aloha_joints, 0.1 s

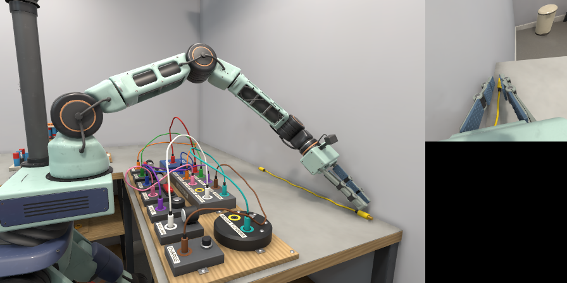R joints -9 62 -26 73 135 -33 110, 727 -256 36, 32 -70 -64, -94 -32 -12, 22. Torso joints 302. Base. Camera 86 -690 309, 40 90 -17, 92 -40 1
[-0.158, 1.080, -0.446, 1.267, 2.364, -0.579, 1.924, 0.16, 0.302, 0.000, 0.000, 0.000]

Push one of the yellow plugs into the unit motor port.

[-0.164, 1.092, -0.461, 1.290, 2.343, -0.531, 1.945, 0.16, 0.302, 0.000, 0.000, 0.000]
